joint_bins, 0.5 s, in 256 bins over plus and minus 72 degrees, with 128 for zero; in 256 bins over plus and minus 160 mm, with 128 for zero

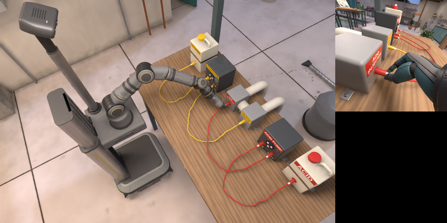R joints 1 49 -22 78 137 -29 -48, 629 -250 914, 55 -8 -83, -14 -99 0, 0, tips 12 32 105, 14 47 106, 6 38 53. Torso joints 537. Base. Camera 98 -773 2106, 16 48 -86, 88 -47 -10

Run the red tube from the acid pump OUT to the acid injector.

128 128 128 128 128 128 128 108 127 93 132 126 164 133 128 127 134 128 128 128 128
